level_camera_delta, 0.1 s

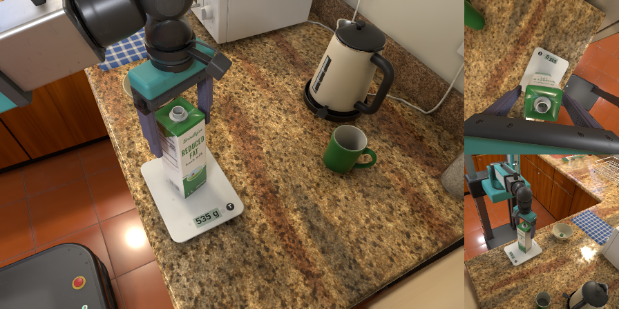R -70 468 387, 0 100 0, -69 0 -72, 105. Camera 660, 4 81 59, 100 -5 0

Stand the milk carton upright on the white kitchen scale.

R500496500500500500500
